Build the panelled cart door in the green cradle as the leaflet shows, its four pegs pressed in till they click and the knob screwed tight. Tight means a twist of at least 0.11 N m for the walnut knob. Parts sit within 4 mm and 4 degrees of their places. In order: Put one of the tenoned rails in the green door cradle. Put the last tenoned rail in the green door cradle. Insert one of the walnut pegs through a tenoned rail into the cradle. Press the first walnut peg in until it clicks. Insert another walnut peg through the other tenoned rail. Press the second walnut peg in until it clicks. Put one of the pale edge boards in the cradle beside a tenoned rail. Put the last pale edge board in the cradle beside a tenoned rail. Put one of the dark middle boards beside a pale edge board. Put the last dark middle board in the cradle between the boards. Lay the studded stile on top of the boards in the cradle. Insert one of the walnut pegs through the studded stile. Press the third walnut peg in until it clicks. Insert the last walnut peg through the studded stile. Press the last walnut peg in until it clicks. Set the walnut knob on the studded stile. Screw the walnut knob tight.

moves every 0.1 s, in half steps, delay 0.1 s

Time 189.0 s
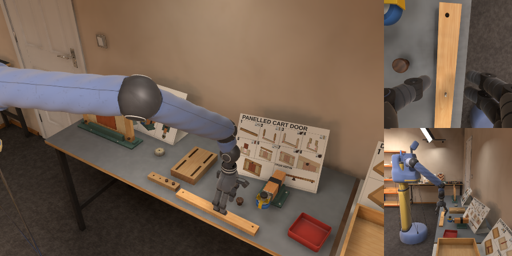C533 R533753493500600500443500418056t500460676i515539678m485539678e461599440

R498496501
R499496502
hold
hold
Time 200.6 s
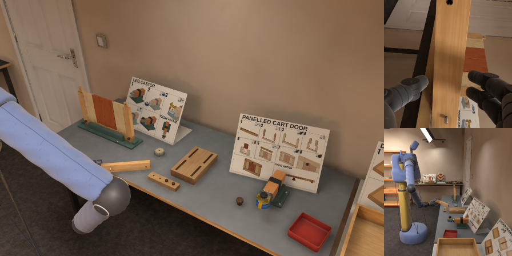C533 R380769567489499599499400499064t500455676i515542678m485542678e433682433

R503498455
R502498470
hold
hold
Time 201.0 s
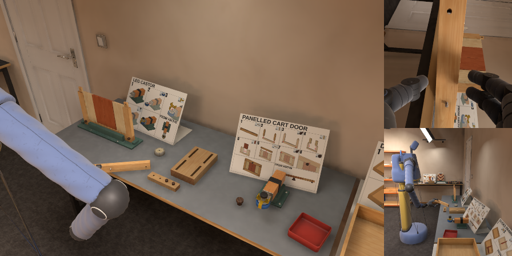C533 R380769560489499599499400499064t500455676i515542678m485542678e433680430

hold
hold
R479450471t500505500i500495500m500495500
R464404448499498498500e528434454
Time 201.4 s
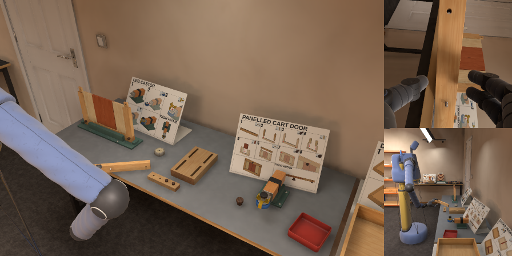C533 R381769560489499599499400499064t500455676i515542678m485542678e433680430

R468400447502486485500e540410459
R482424466506470469500t500503500
R495452485507458458500t500508499i500494499m500494499
R504472499505450455500t500502500i500498500m500498500e540408488
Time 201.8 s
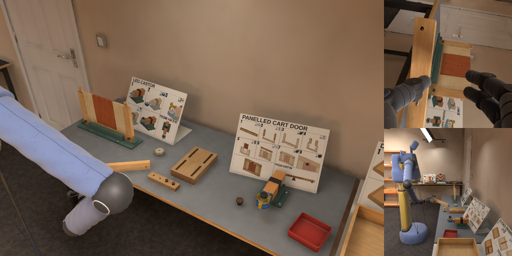C533 R375751550479500598488401497055t500460676i515538678m485538678e441663422

R510482507507448452500t500499500i500501500m500501500e530418481
R510486507506446450500m500503501e520428475
R510488507505450453500e515440481
R510486507503452455500e516450499
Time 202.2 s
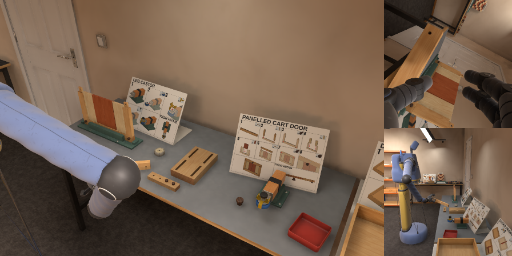C533 R375748551449509585458411484052t500462676i515537678m485537678e446647418

R509490510503452455500e522454519
R512490513503454455500e526454532
R510490514502454456500
R508490512501452454500
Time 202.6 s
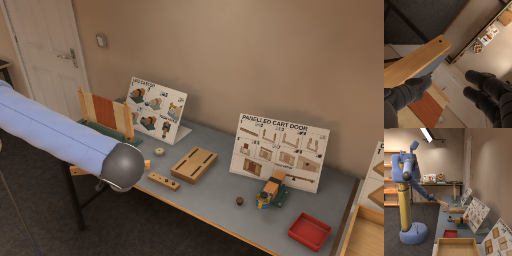C533 R377746552430526566440429464054t500461676i515538678m485538678e451638421

R508492512503452453500
R508492514504450451500
R508492514504448449500
R506492515504446449500
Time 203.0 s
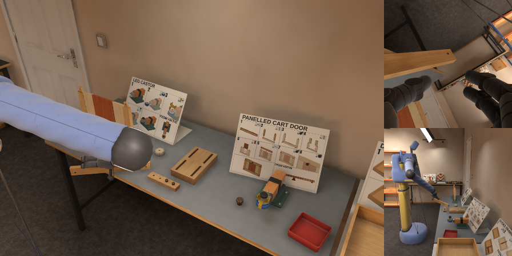C533 R379746554424549543435452441054t500461676i515538678m485538678e455632431

R506492515504448449500
R507492517503448447500
R506492515503448447500e518474605
R505494515503448447500e515472614
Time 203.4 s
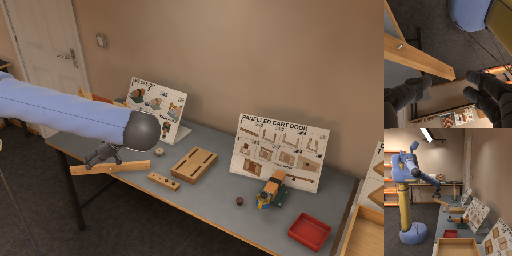C533 R382746557436574520448477418054t500461676i515538678m485538678e460628447

R506494519503448447500
R506496519503450447500
R506496521504450449500
R509498524503448447500
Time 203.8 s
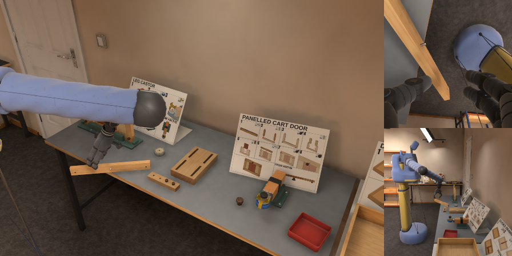C533 R384746560467594503480496402054t500461676i515538678m485538678e462622475

R516502535504452451500
R535510561503464462500e483488613
R544514571500476473500
R529508548
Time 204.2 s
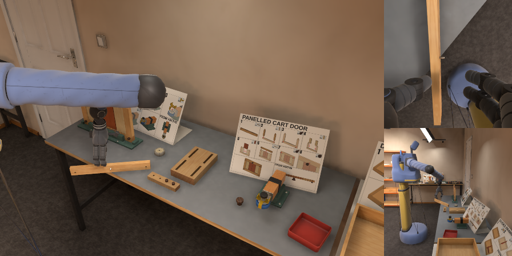C533 R389747568494600500507501400054t500461676i515538678m485538678e460620494

R507502517
hold
R498496499501500498500
hold
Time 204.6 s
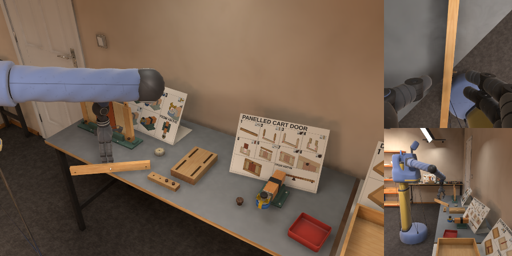C533 R393749574500600499512500401054t500461676i515538678m485538678e458620501

hold
hold
R496518499t500501501i500499501m500498500
R496538499t500509501i500491501m500490500
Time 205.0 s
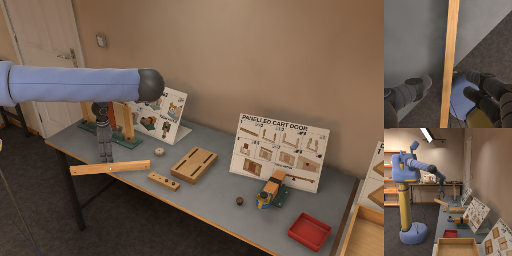C533 R393749574500600500512500401054t500461676i515538678m485538678e458620501

R493546498500502500500t500502500i500498500m500497500
R494544500t500511497i500491498m500491498
R496546499t500506500i500494500m500495500
R496542499502502499500t500504500i500495500
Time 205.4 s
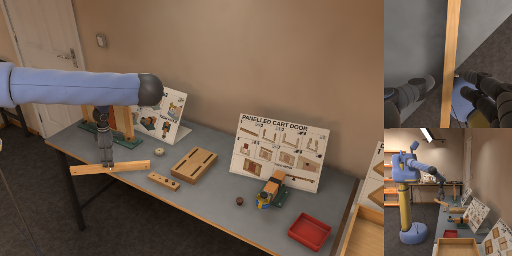C533 R393758574500600499511499401043t500467676i515533678m485532678e457626502

R495524497t500498501i500501501m500501501
R498506499t500508498i500494499m500493499
Rt500500501i500499500m500499500
Rt500506499i500495499m500495499
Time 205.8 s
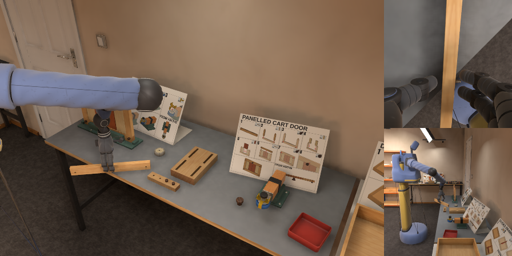C533 R393764574500600500510500401033t500472676i515528678m485527678e456630502

Rt500501501i500497500m500497500
Rt500504500i500496500m500496500
Rt500503501i500496501m500496501
Rt500504500i500496500m500496500
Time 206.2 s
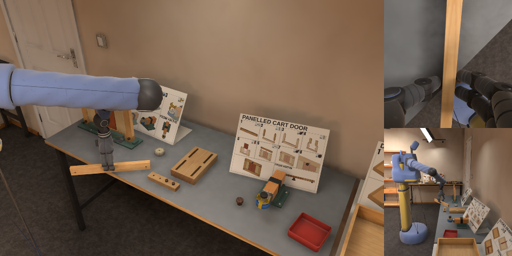C533 R393764574500600500510500401023t500477676i515523678m485522678e456630502

Rt500504500i500496500m500496500
Rt500505500i500495500m500499500
Rt500501500i500499500
Rt500508497i500494498m500493498
Rt500516493i500487495m500486495
Rt500522489i500482492m500481492
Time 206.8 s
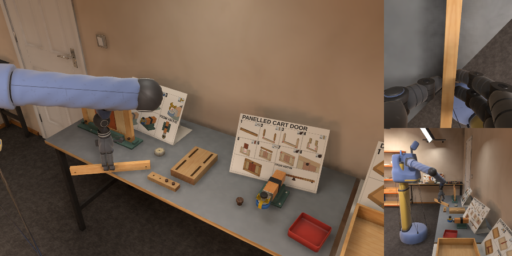C533 R393764574500600500510500401016t500481676i515519678m485519678e456630502

Rt500521490i500483493
Rt500521490i500482493m500482493
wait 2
R492460515500504500500e501476512
R487422533500508500500
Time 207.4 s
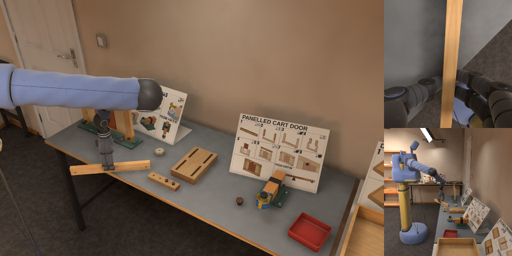C533 R393764574500600500510500401014t500482676i515519678m485518678e456630502

R479398563500516500500
R472396581498522501500
R469394593496524499500e480448581
R469394594498524499500e476442582
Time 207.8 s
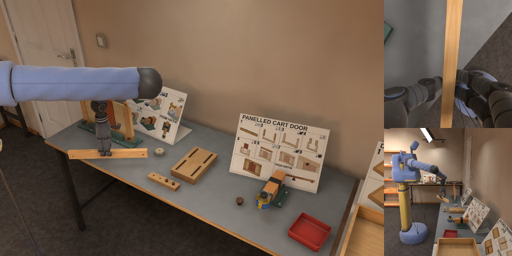C533 R389746585500600500499500400014t500482676i515519678m485518678e455621511

R469394594498524499500
R469394593498524501500
R469396593498524501500
R469396593500526500500
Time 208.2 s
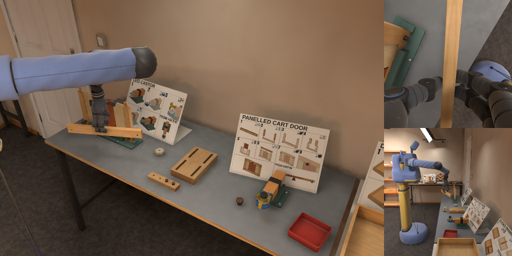C533 R383724605499600499481499402014t500482676i515519678m485518678e449609528

R469396593499526498500
R467400593498524499500e455436574
R465414600498524501500e439402583
R465430606500524500500e425376585
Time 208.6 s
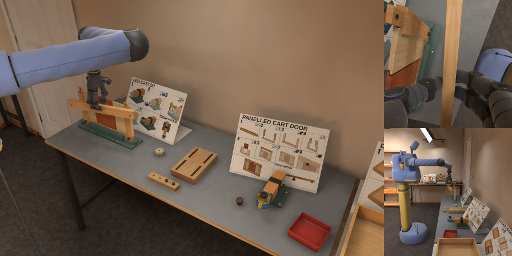C533 R377703625499600498463498407014t500482676i515519678m485518678e441597544

R461456616499524498500e406382592
R462478618499522498500e404428591
R472492583502514499500e436476560
R489498533
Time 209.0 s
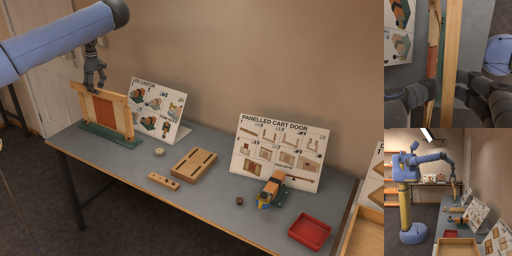C533 R369693649499600496448496415014t500482676i515519678m485518678e422574564

R502498499
hold
hold
hold
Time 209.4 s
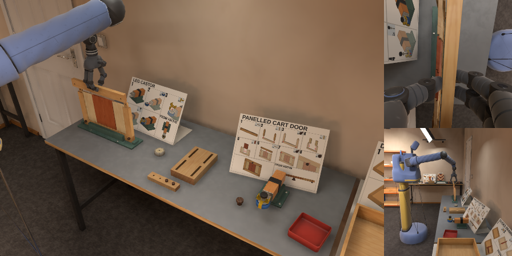C533 R369693654498600498446497416014t500482676i515519678m485518678e419573566

R490498503
R490498503500502500500
R494498500
R497498497500500500500
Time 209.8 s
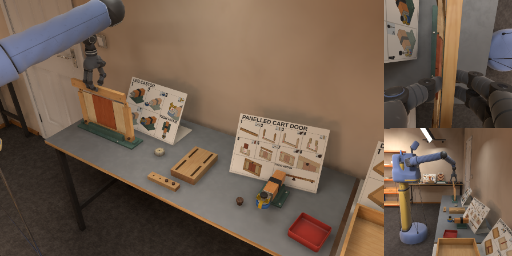C533 R367693654498600498445497416014t500482676i515519678m485518678e419574566

hold
R498496499
R498496501
R503498510e490498509
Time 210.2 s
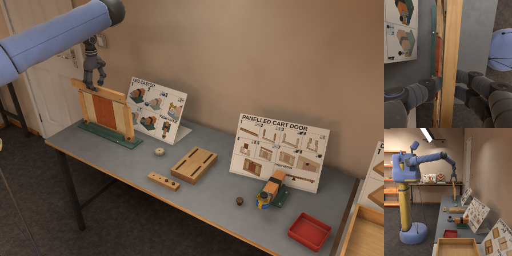C533 R368694654498600498445497416014t500482676i515519678m485518678e419574566

R509500518e483490513
R513500521e481486514
R514500521e483490513
R508502514e488496510
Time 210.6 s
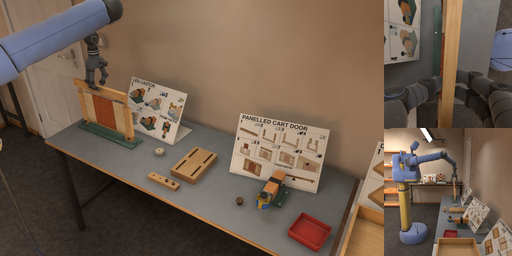C533 R370694657498600497445497416014t500482676i515519678m485518678e417571568

R504504507
hold
R498498499
hold
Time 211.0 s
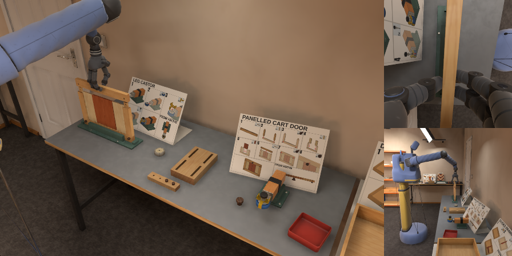C533 R372696659498600497445497416014t500482676i515519678m485518678e415571569

hold
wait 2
R499496498
hold
hold
